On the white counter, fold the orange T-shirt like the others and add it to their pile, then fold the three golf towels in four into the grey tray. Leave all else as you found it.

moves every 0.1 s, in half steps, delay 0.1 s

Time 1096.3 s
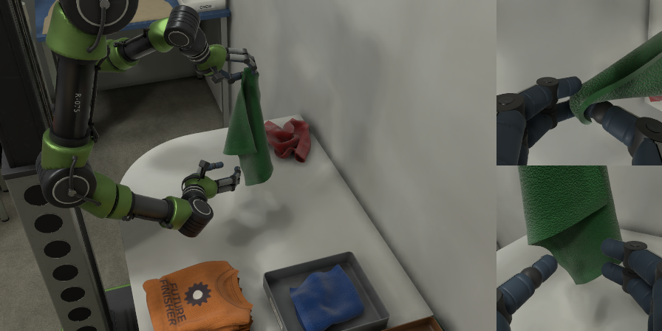C540 R480744530558517579581500441039t500472646i512527647m488527647e405676448 L497682557587542527454588510000t500504641i512493644m488494644e385680572

hold
hold
hold
hold
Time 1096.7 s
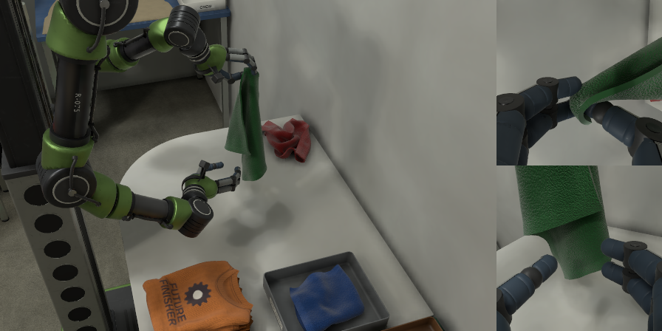C540 R481744530558517579581500441039t500472646i512527647m488527647e405676448 L497682557587542527454588510000t500504641i512493644m488494644e385680572

hold
hold
hold
hold
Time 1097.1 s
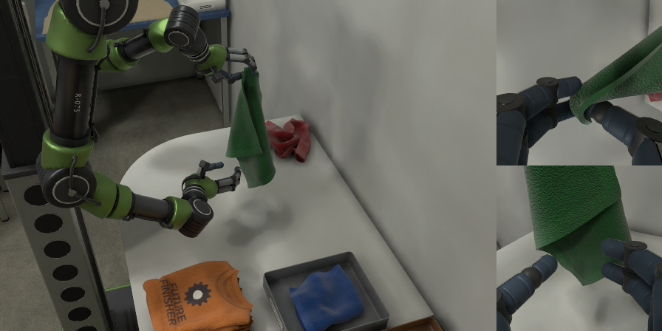C540 R481744530558517579581500441039t500472646i512527647m488527647e405676448 L497682557587542527454588510000t500504641i512493644m488494644e385680572

hold
hold
hold
hold
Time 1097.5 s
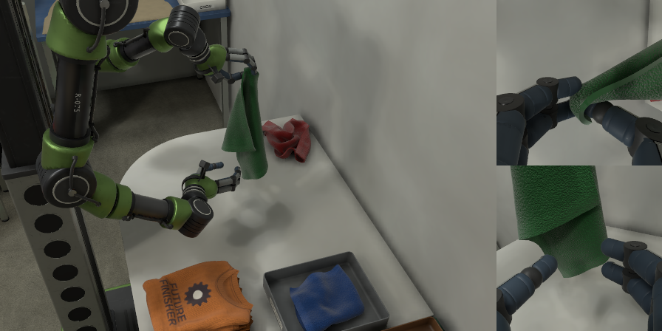C540 R481744530558517579581500441039t500472646i512527647m488527647e405676448 L497682557587542527454588510000t500504641i512493644m488494644e385680572

hold
hold
hold
hold
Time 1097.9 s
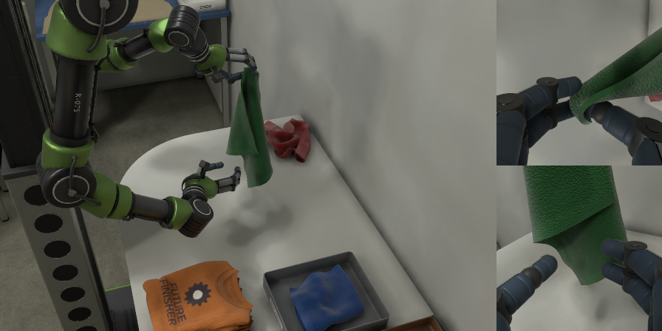C540 R481744530558517579581500441039t500472646i512527647m488527647e405676448 L497682557587542527454588510000t500504641i512493644m488494644e385680572

hold
hold
hold
hold
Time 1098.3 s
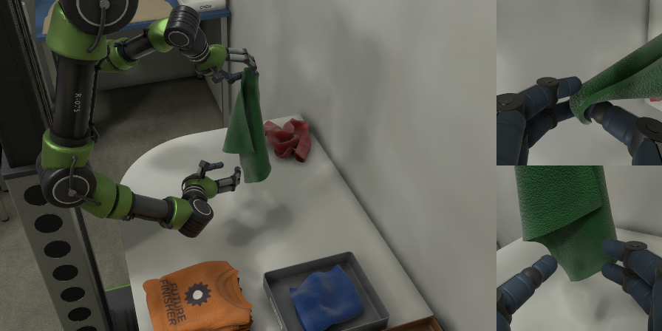C540 R481744530558517579581500441039t500472646i512527647m488527647e405676448 L497682557587542527454588510000t500504641i512493644m488494644e385680572

hold
hold
hold
hold
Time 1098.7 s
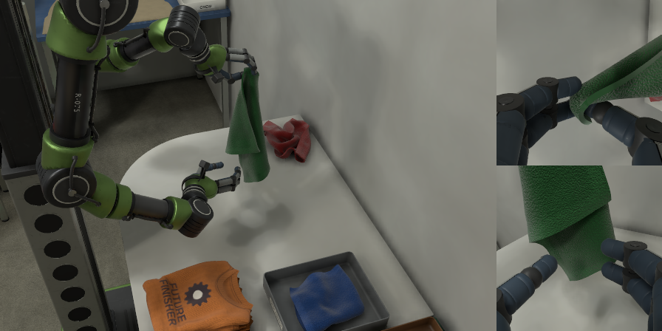C540 R481744530558517579581500441039t500472646i512527647m488527647e405676448 L497682557587542527454588510000t500504641i512493644m488494644e385680572

hold
hold
hold
hold
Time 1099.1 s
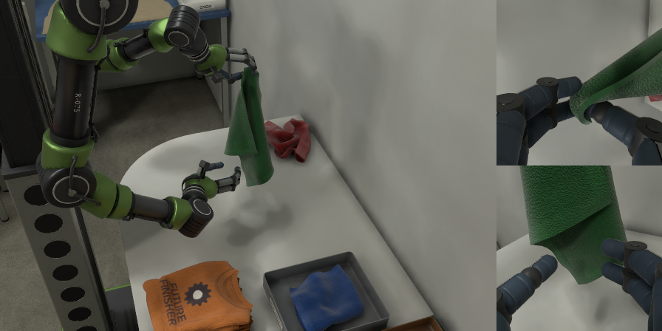C540 R481744530558517579581500441039t500472646i512527647m488527647e405676448 L497682557587542527454588510000t500504641i512493644m488494644e385680572

hold
hold
hold
hold
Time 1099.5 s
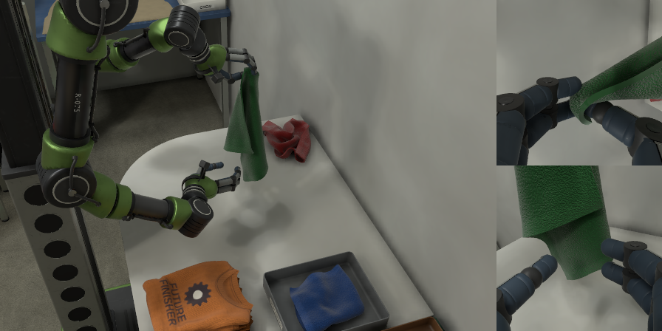C540 R481744530558517579581500441039t500472646i512527647m488527647e405676448 L497682557587542527454588510000t500504641i512493644m488494644e385680572

hold
hold
hold
hold
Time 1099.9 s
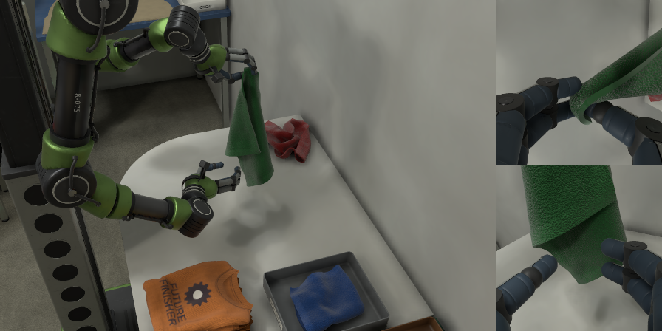C540 R481744530558517579581500441039t500472646i512527647m488527647e405676448 L497682557587542527454588510000t500504641i512493644m488494644e385680572

hold
hold
hold
hold
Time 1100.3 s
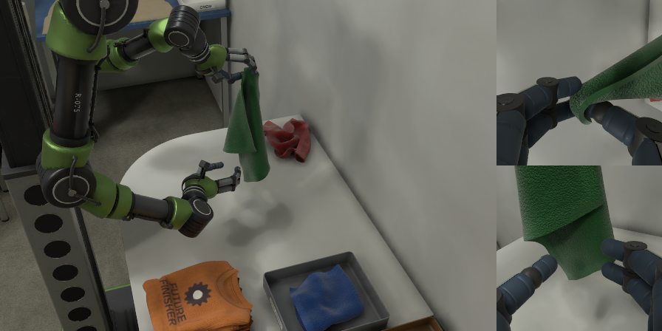C540 R481744530558517579581500441039t500472646i512527647m488527647e405676448 L497682557587542527454588510000t500504641i512493644m488494644e385680572

hold
hold
hold
hold
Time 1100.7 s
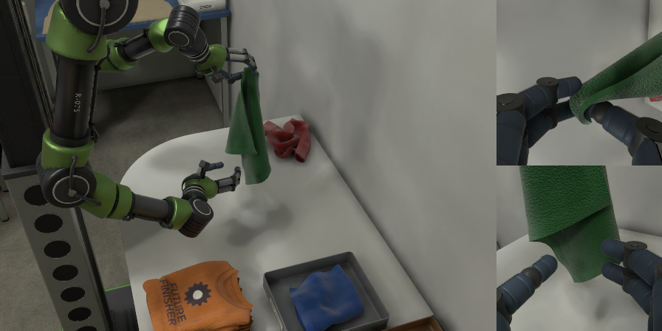C540 R481744530558517579581500441039t500472646i512527647m488527647e405676448 L497682557587542527454588510000t500504641i512493644m488494644e385680572

hold
hold
hold
hold
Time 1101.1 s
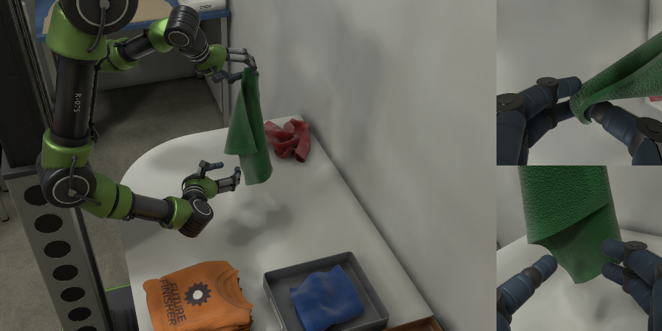C540 R481744530558517579581500441039t500472646i512527647m488527647e405676448 L497682557587542527454588510000t500504641i512493644m488494644e385680572

hold
hold
hold
hold
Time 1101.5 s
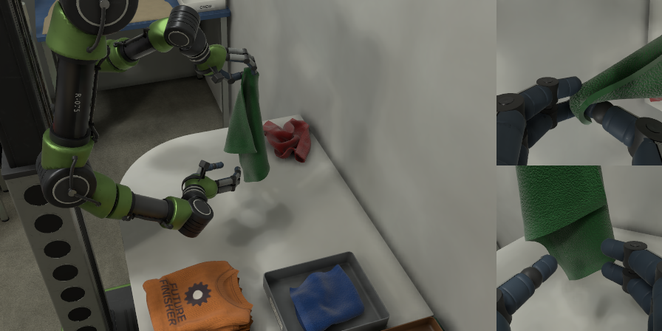C540 R481744530558517579581500441039t500472646i512527647m488527647e405676448 L497682557587542527454588510000t500504641i512493644m488494644e385680572

hold
hold
hold
hold
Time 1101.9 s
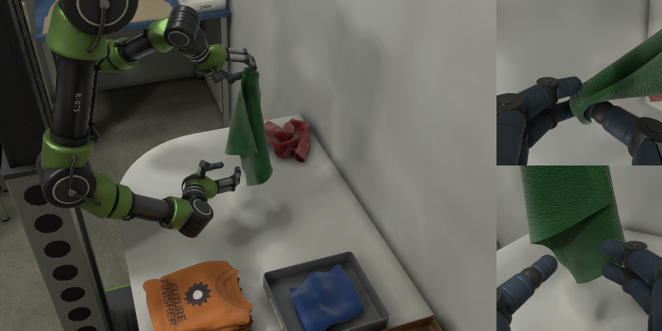C540 R481744530558517579581500441039t500472646i512527647m488527647e405676448 L497682557587542527454588510000t500504641i512493644m488494644e385680572

hold
hold
hold
hold
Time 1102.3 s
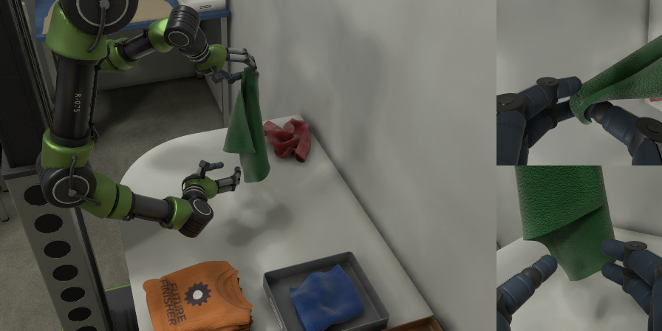C540 R481744530558517579581500441039t500472646i512527647m488527647e405676448 L497682557587542527454588510000t500504641i512493644m488494644e385680572

hold
hold
hold
hold
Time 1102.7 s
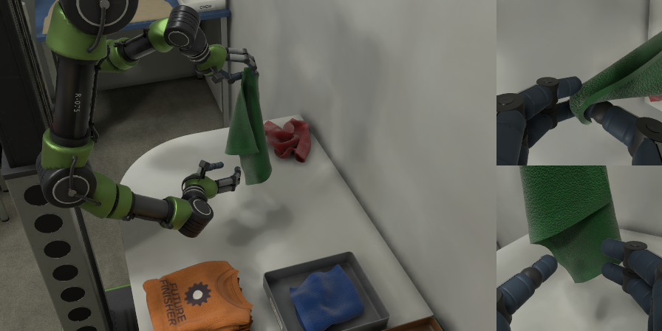C540 R481744530558517579581500441039t500472646i512527647m488527647e405676448 L497682557587542527454588510000t500504641i512493644m488494644e385680572

hold
hold
hold
hold
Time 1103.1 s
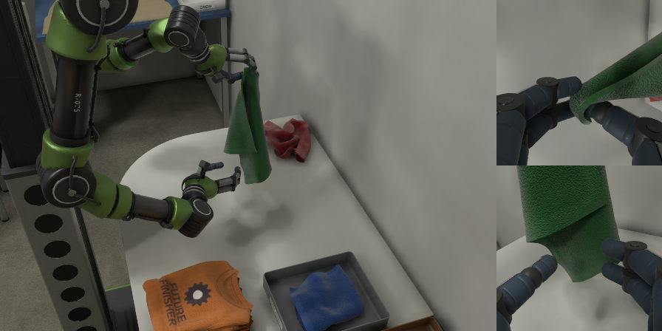C540 R481744530558517579581500441039t500472646i512527647m488527647e405676448 L497682557587542527454588510000t500504641i512493644m488494644e385680572

hold
hold
hold
hold
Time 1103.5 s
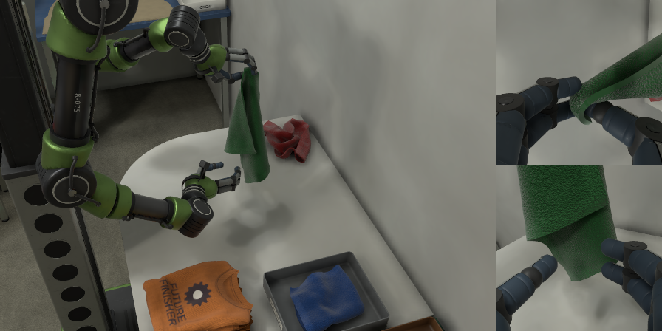C540 R481744530558517579581500441039t500472646i512527647m488527647e405676448 L497682557587542527454588510000t500504641i512493644m488494644e385680572

hold
hold
hold
hold
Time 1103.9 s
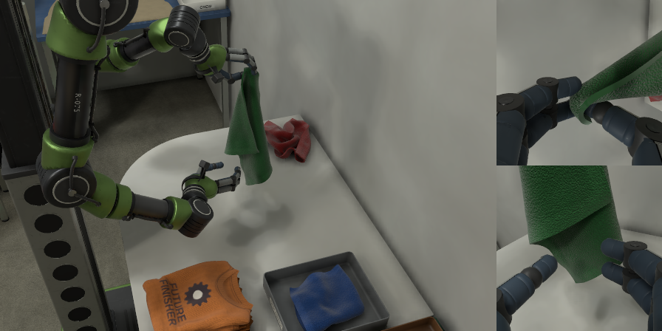C540 R481744530558517579581500441039t500472646i512527647m488527647e405676448 L497682557587542527454588510000t500504641i512493644m488494644e385680572

hold
hold
hold
hold
